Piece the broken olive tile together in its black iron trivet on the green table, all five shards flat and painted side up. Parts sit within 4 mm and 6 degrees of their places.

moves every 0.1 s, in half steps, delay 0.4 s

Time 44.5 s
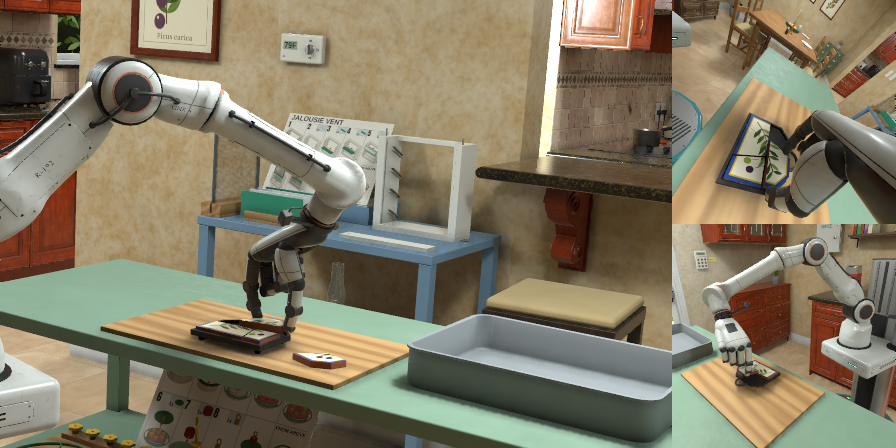C510 R479627743502600497430503571042t521523677i522609678m509564589r485561580l469560572e418526682

R503502495
hold
hold
hold
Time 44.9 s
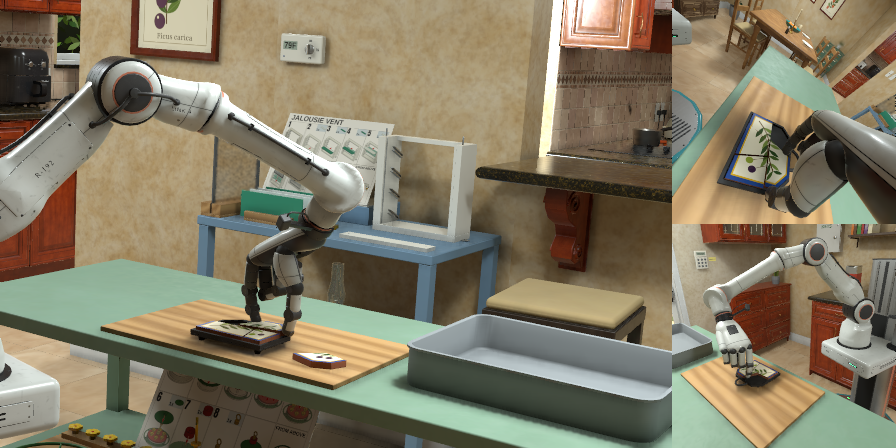C510 R479629743502600498430503571042t521523677i521609678m509564589r485561580l469560572e418526681

R498500499t501510499i501491499
Rt501500500i500499500
Rt500499500i500501500
R498496499t500498500i500501500
R498490499t500498500i500502500
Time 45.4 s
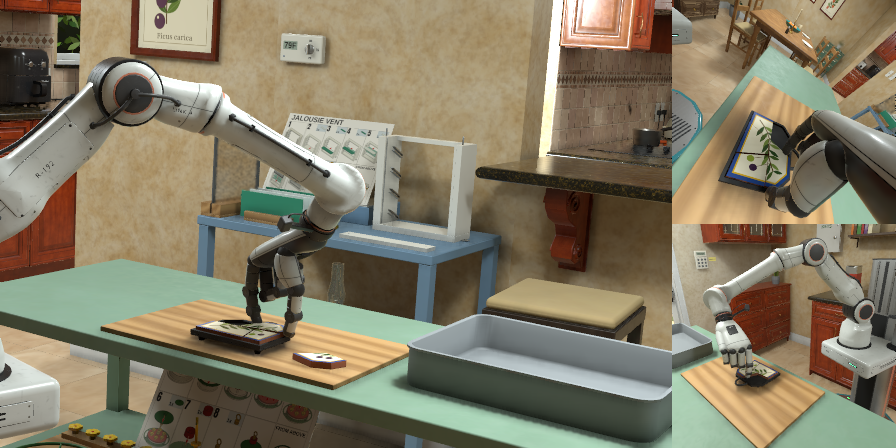C510 R479629742502600498430503571041t521524677i521609678m509564589r485561580l469560572e419526681

R498484499t500497500i500502500
R499476497t500493500i500507500m500499506r500497504l501498504
R501472498i500505500m500498510r501496505l500499505
R504476493500508500500t500497500m500497511r500497509l500498505
